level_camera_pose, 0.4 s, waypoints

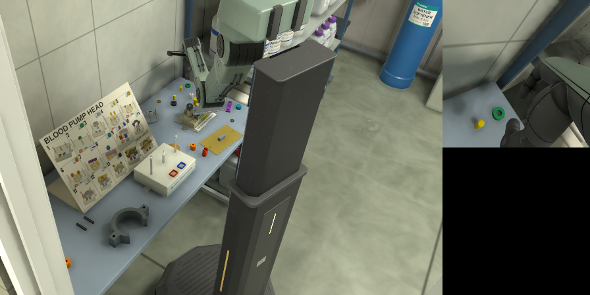R -42 1170 1769, 0 100 2, 7 -2 100, 24, tips 22 26 128, 22 87 130, 8 52 90, -13 48 79. Base. Camera 1257, 7 68 73, 100 -10 0
R489792692500600502507498600024t500500500i500500500m500500500r500500500 B500500500

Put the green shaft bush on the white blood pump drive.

R491810699500600502507498600024m500499500
